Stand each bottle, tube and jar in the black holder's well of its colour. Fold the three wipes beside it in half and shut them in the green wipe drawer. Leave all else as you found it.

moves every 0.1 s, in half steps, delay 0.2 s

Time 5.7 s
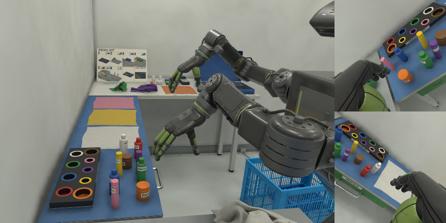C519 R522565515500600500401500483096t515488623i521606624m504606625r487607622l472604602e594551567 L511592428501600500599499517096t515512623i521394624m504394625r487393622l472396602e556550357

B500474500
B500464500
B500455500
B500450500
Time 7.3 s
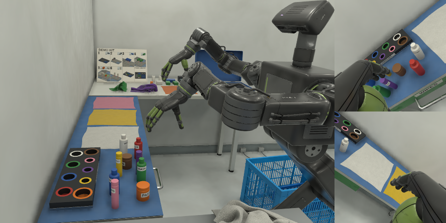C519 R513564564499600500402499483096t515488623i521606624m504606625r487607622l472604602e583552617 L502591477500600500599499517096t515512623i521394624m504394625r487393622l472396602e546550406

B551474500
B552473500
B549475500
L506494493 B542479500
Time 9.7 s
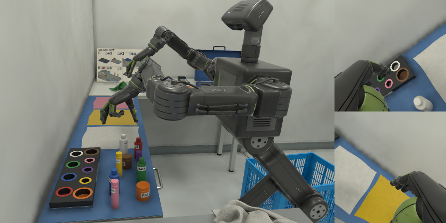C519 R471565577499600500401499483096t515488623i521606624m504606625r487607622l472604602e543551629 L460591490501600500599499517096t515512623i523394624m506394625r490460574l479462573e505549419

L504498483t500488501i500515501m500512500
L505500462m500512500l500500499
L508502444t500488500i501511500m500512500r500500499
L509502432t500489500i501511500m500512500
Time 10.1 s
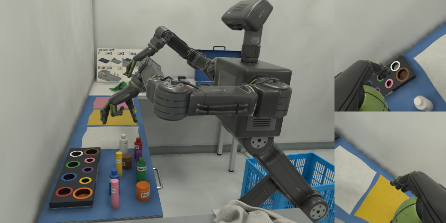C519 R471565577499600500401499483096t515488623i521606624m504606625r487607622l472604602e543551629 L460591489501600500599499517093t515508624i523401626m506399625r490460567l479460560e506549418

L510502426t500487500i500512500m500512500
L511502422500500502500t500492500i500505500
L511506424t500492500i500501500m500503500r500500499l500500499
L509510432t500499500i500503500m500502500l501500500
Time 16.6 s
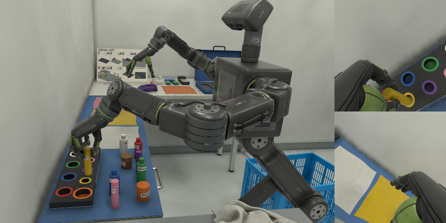C519 R471565577499600500401499483096t515488623i521606624m504606625r487607622l472604602e544551629 L442601438500600500599500517013t515470624i524441625m506441625r490457556l478458551e523555389

hold
hold
hold
L502500500
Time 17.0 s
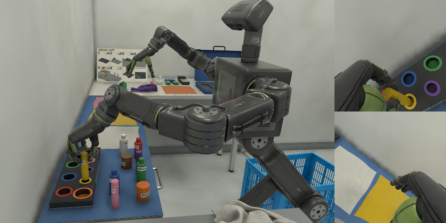C519 R471565577499600500401499483096t515488623i521606624m504606625r487607622l472604602e544551629 L441604437500600500599500517013t515470624i524441625m506441625r490457556l478458551e523557389

L500504502
L500510502
L502512500
L502514499
L502514499
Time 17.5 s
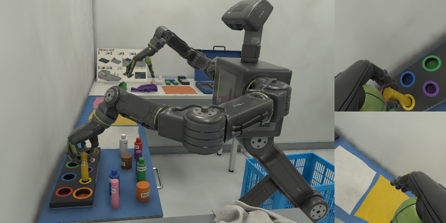C519 R471565577499600500401499483096t515488623i521606624m504606625r487607622l472604602e544551629 L440606437500600500599500517013t515470624i524441625m506441625r490457556l478458551e523557390

L502514499
L502512499
L502510499
L502508499
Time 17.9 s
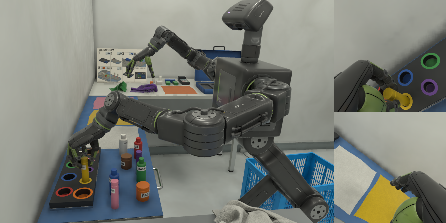C519 R471565577499600500401499483096t515488623i521606624m504606625r487607622l472604602e544551629 L441609437500600500599500517013t515470624i524441625m506441625r490457556l478458551e523559390

L502504499
hold
hold
hold
Lt502491498i499506498m500503499
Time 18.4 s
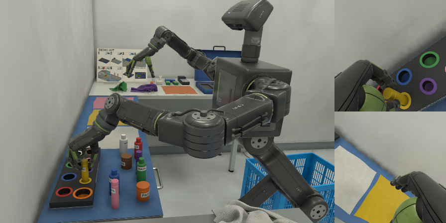C519 R471565577499600500401499483096t515488623i521606624m504606625r487607622l472604602e544551629 L441611437500600500599500517013t515470624i524441625m506441625r490457556l478458551e523560390

Lt501497500i500502500m500501500
Lt500501500i500499500m500499500
Lt500503500i500497500m500497500
Lt500505500i500495500m500495500
L500500498t500516499i500483499m500485499r500502504l500502504
Lt500520499i499480500m500480500r500501503l500501503
Lt500515499i499481499m500481500r500502507l501502506
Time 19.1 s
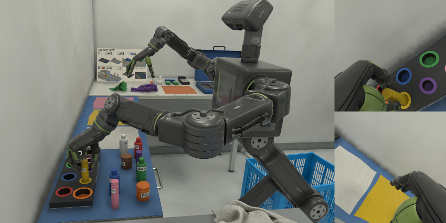C519 R471565577500600500401499483096t515488623i521606624m504606625r487607622l472604602e544551629 L441611437500600500599500517023t515474625i524437626m506436625r490457556l478458551e523560390

Lt500507500i500489500r500501504l500500503
Lr500500504l500500503
Lr500500502l500500502
Lr500500502
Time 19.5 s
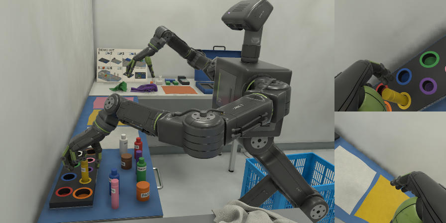C519 R471565577499600500401499483096t515488623i521606624m504606625r487607622l472604602e544551629 L440611437500600500599500517062t515492624i524415625m506416625r490459563l478460557e523560390

Lr500500502
Lr500500502l501500501
Lr500501501
hold
L502496499l500501501
L502490499
L502482499
L502474499
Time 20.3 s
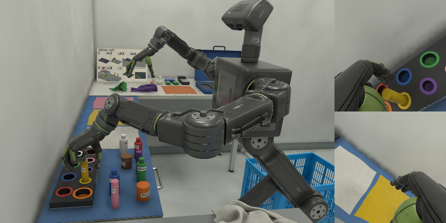C519 R471565577499600500401499483096t515488623i521606624m504606625r487607622l472604602e544551629 L440611437500600500599500517062t515492624i524414625m506415625r490460566l479461559e523560390

L502468499
L502460499
L502460499
L502472499
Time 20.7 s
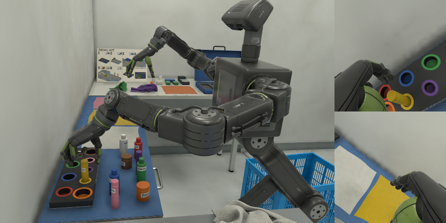C519 R471565577499600500401499483096t515488623i521606624m504606625r487607622l472604602e544551629 L440606437500600500599500517062t515492624i524414625m506415625r490460566l478461560e523558390

hold
hold
hold
L512492511
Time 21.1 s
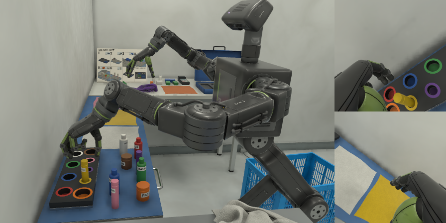C519 R471565577499600500401499483096t515488623i521606624m504606625r487607622l472604602e544551629 L441601438500600500599500517062t515492624i524414625m506415625r490460566l478461560e523555389

L524484529
L534482544
L543486552
L551492558
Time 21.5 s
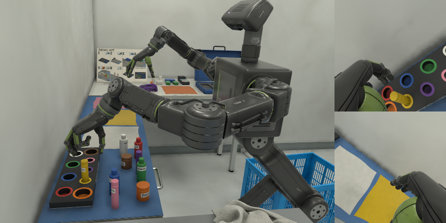C519 R471565577499600500401499483096t515488623i521606624m504606625r487607622l472604602e544551629 L444599442500600500599500517062t515492624i524414625m506415625r490460566l478461560e523554390

L556498564
L558504566
L559506567
L559512562
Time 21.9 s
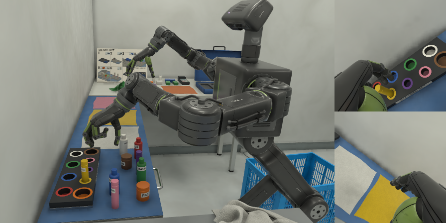C519 R471565577500600500401500483096t515488623i521606624m504606625r487607622l472604602e544551629 L454598455500600500599500517062t515492624i524414625m506415625r490460566l478461560e520554392

L553520559
L540536545
L526550527
L514556512
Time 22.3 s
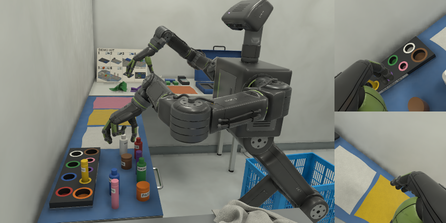C519 R471565577499600500401499483096t515488623i521606624m504606625r487607622l472604602e544551629 L466602469500600500599500517062t515492624i524414625m506415625r490460566l478461560e516555398

L505554503
L502548500
L502540499
L502532499
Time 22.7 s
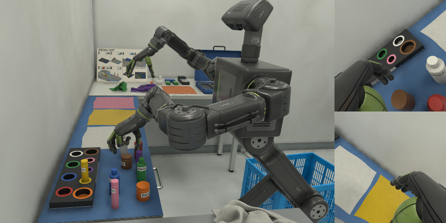C519 R471565577499600500401499483096t515488623i521606624m504606625r487607622l472604602e543551629 L468614471500600500599500517062t515492624i524414625m506415625r490460566l478461560e515561401

L502524499
L500512498
hold
hold
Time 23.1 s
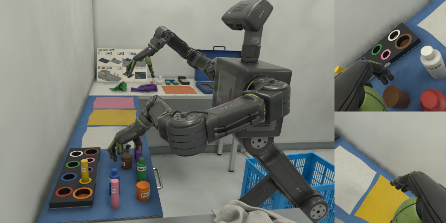C519 R471565577499600500401499483096t515488623i521606624m504606625r487607622l472604602e544551629 L468620471500600500599500517062t515492624i524414625m506415625r490460566l478461560e515565401

L502498499
Lt500495500i500505500m500505500
L505498497
L507498496t500495500i500505500m500505500
Lt500496500i500505500m500505500
Lt500496500i500505500m500505500
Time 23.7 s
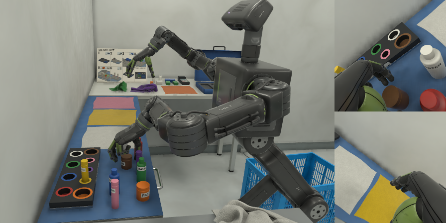C519 R471565577499600500401499483096t515488623i521606624m504606625r487607622l472604602e544551629 L468621471500600500599500517055t515489624i524418625m506419625r490460566l478461560e515565401

Lt500496500i500505500m500505500
Lt500496500i500505500m500505500
Lt500496500i500505500m500505500
Lt500496500i500505500m500505500
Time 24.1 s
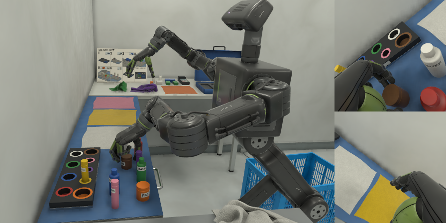C519 R471565577499600500401499483096t515488623i521606624m504606625r487607622l472604602e543551629 L469621471500600500599500517045t515484624i524424625m506425625r490460566l478461560e515565401

Lt500496500i500505500m500505500
Lt500496500i500505500m500505500
Lt500499500i500501500m500501500
Lt500494499i499502499m500501499l500500499
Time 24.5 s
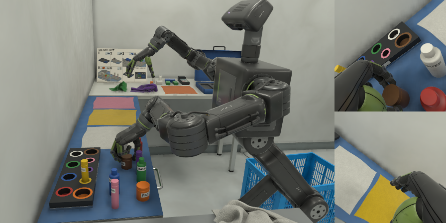C519 R471565577499600500401499483096t515488623i521606624m504606625r487607622l472604602e543551629 L469621471500600500599500517035t515480624i524430626m506430625r490460566l478461560e515565401

Lt501489498i499503499m500503499r500500497l501500497
Lt501487497i499505498m500505498
Lt501489498r500500497l501499497
Lt501489498i499507499m500507498r500500497l501499497
L502496499
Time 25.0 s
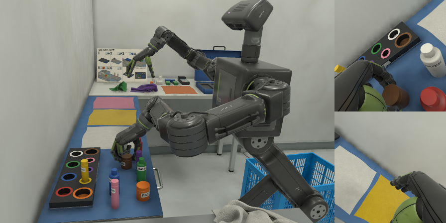C519 R471565577499600500401499483096t515488623i521606624m504606625r487607622l472604602e543551629 L469621471500600500599500517033t515478624i524430625m507431625r490460563l479461557e515565401

L502480499t500489498r500500497l500500498
L502462499
L493446502m499506498r500499497l500500498
L482440506
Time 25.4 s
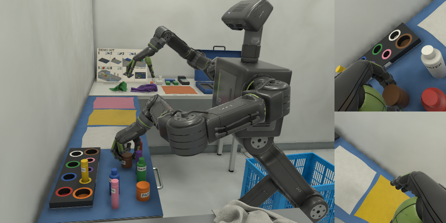C519 R471565577499600500401499483096t515488623i521606624m504606625r487607622l472604602e543551629 L469618471500600500599500517033t515479624i524431626m507431625r490460560l479460554e515565401

L459456516
L436478525t501488498r500499498l500499499
L426492533
L424496530
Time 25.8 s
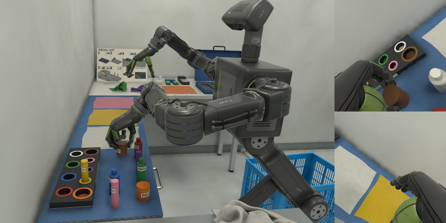C519 R471565577499600500401499483096t515488623i521606624m504606625r487607622l472604602e544551629 L462609474500600500599500517033t515479624i523431626m506431625r490459558l479460552e513559403

L431496528r499499499l500499499
L436496525
L443498523
L449498520
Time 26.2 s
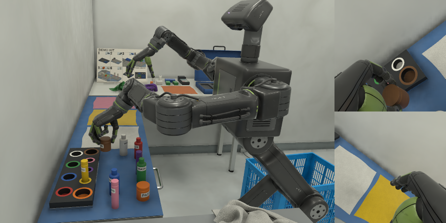C519 R471565577500600500401500483096t515488623i521606624m504606625r487607622l472604602e543551629 L446608480501600500599499517033t515479624i523431626m506431625r490458556l478459551e507558414

L458502518
L466508514
L478516507
L489518503
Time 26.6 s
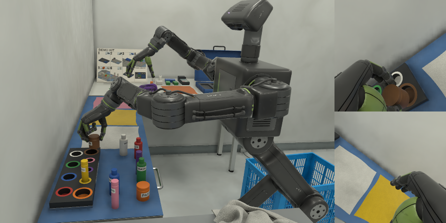C519 R471565577499600500401499483096t515488623i521606624m504606625r487607622l472604602e543551629 L435609485500600500599500517033t515479624i523431626m506431625r490458556l478458551e504558424

L498512500
hold
hold
hold
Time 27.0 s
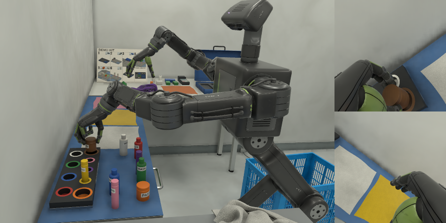C519 R471565577499600500401499483096t515488623i521606624m504606625r487607622l472604602e543551629 L432612486500600500599500517033t515479624i523431626m506431625r490458556l478458551e503560427

L502500499
L504504499
L504510499
L502512499
L500512498e501516504
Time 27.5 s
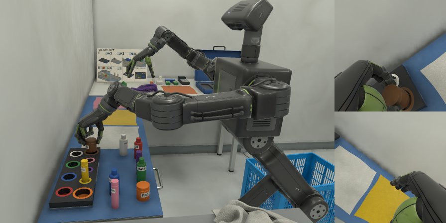C519 R471565577499600500401499483096t515488623i521606624m504606625r487607622l472604602e543551629 L433613486500600500599500517033t515479624i523431626m506431625r490458556l478458551e503560427

L502512499
L502514499
L502510499
L502508499
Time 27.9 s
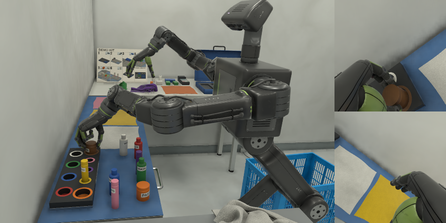C519 R471565577499600500401499483096t515488623i521606624m504606625r487607622l472604602e543551629 L433617486500600500599500517033t515479624i523431626m506431625r490458556l478458551e504563427

L502508499
Lt500488498r500499500
hold
hold
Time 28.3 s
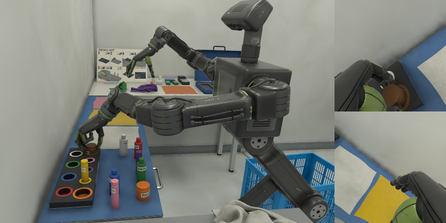C519 R471565577499600500401499483096t515488623i521606624m504606625r487607622l472604602e543551629 L433619486500600500599500517033t515479624i523431626m506431625r490458556l478458551e504564428

Lt500494499i500503499m500503499
Lt501500500i500499500m500501500r500501500
Lt500502500i500498500m500498500
Lt500504500i500496500m500496500
Lt500510500i500488500m500488500r500501502l500501501
Lt500508500r500503503l501503503
Lt500504500i500493500r500501506l501502505
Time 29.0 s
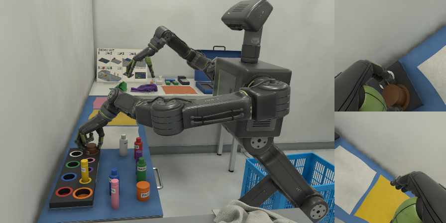C519 R471565577499600500401499483096t515488623i521606624m504606625r487607622l472604602e543551629 L433619486500600500599500517040t515482624i524427625m506428625r490458556l478459551e504564428

hold
Lr500500503
Lr500500502l500500502
Lr500500502
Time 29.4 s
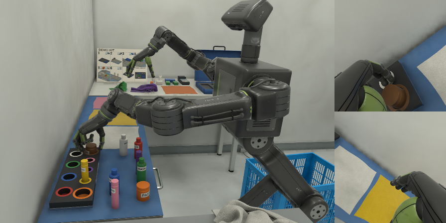C519 R471565577499600500401499483096t515488623i521606624m504606625r487607622l472604602e543551629 L433619486500600500599500517055t515488624i524418626m506418625r490460562l479461556e504564428

Lr500500502l500500502
Lr500500502
Lr500500502l501500502
L502492499
L502484499
L502474499
L502466499
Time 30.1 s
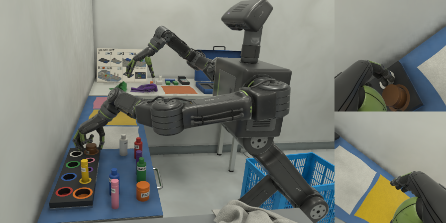C519 R471565577499600500401499483096t515488623i521606624m504606625r487607622l472604602e543551629 L433618486500600500599500517055t515488624i524418626m506418625r490460566l479461559e504564428

L502456499
L502450499
L502458499
hold
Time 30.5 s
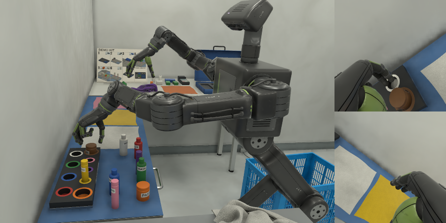C519 R471565577499600500401499483096t515488623i521606624m504606625r487607622l472604602e543551629 L433611486500600500599500517055t515488624i524418626m506418625r490460566l479461560e503560427

L502494499
hold
hold
L518474502
L537452509
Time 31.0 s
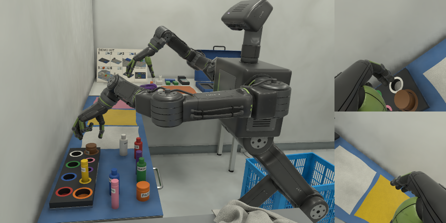C519 R471565577499600500401499483096t515488623i521606624m504606625r487607622l472604602e543551629 L433607486500600500599500517055t515488624i524418626m506418625r490460566l479461560e503558427

L560452517
L577468523
L584484525
L585496524
